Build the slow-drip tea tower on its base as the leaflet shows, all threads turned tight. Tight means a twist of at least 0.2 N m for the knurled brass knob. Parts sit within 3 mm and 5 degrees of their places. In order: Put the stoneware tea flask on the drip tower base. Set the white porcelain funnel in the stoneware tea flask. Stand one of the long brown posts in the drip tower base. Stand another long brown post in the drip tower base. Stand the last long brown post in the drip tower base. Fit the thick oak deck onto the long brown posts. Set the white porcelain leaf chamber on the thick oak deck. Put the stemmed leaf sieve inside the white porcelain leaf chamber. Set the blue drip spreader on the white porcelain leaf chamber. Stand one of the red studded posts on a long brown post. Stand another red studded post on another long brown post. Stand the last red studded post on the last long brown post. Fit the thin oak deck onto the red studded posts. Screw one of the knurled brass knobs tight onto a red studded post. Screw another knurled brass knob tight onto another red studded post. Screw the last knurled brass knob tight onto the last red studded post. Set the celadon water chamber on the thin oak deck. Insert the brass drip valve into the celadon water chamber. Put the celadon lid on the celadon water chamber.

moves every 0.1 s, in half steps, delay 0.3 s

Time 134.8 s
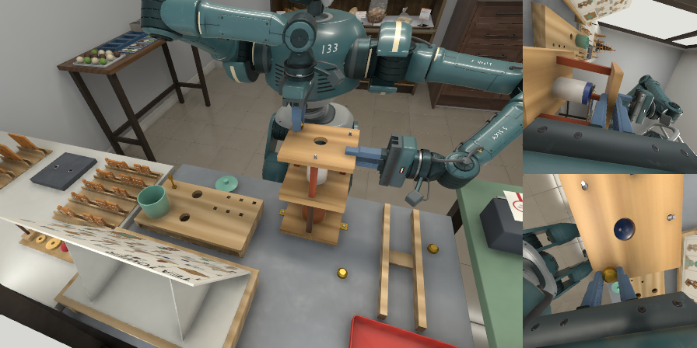C544 R517594397500600500453500412025e445531417 L541596370406500534500400501012e651575393

R500500500500620500500
R500502500500620500500
R500502500500620500500e532454536
R500502500500620500500
R500502500499620501500
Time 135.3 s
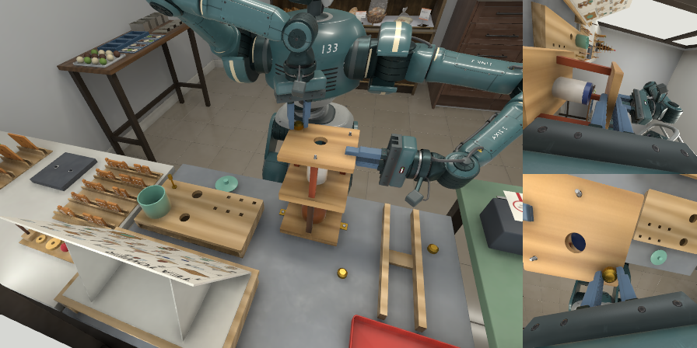C544 R517594397500600500400500502025e450520423 L541596370406500534500400501012e651575393

R500502500501620501500
R500500500501620501500
R500500500500612500500
R500500500500570500500
R499500499500526500500
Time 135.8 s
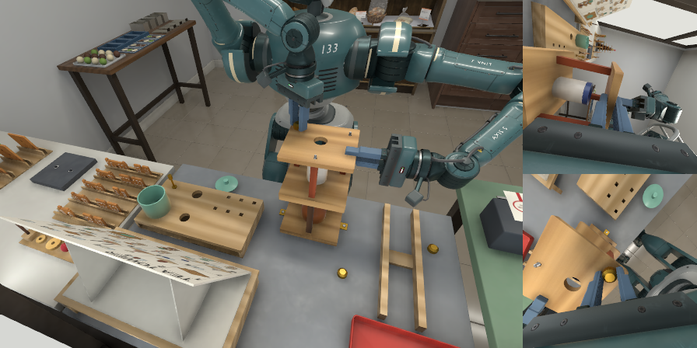C544 R518594397500600501457499590025e459509433 L541596370406500534500400501012e651575393

hold
hold
R500500500500498500510
hold
hold
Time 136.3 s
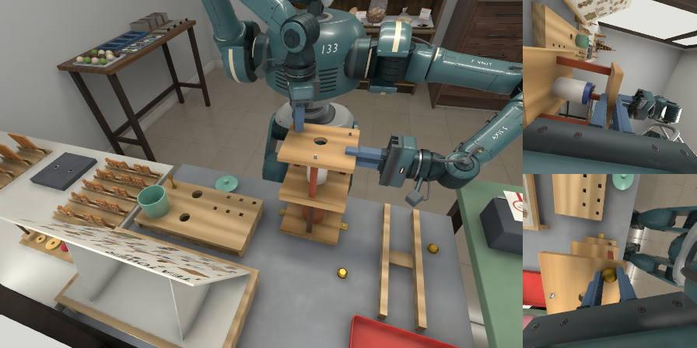C544 R517594396500600501498499600025e465505438 L541596370406500534500400501012e651575393

hold
R500500500499492501500
R500500500499452501500
R500500503500408500500
R499500501501384499500
